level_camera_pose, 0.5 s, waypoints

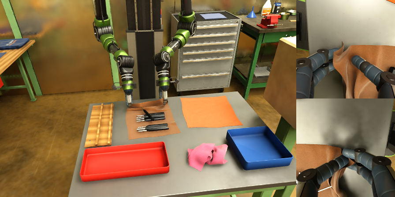R -130 687 1014, 0 100 0, -13 0 99, 0, tips 0 -4 141, 12 4 144, -12 6 144. L 63 687 1040, 0 100 0, 13 0 -99, 19, tips 0 19 146, 12 -17 146, -12 -17 147. Base. Camera 1560, -2 54 84, 100 4 0
R468672504500600500487500599000t500500500i500500500m500500500 L516672510500600500513500401019t500500500i500500500m500500500 B500500500

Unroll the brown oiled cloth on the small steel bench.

Rt500514492i500489494m500485493 L516668510500600500513500401025t500503500i500497500m500496500
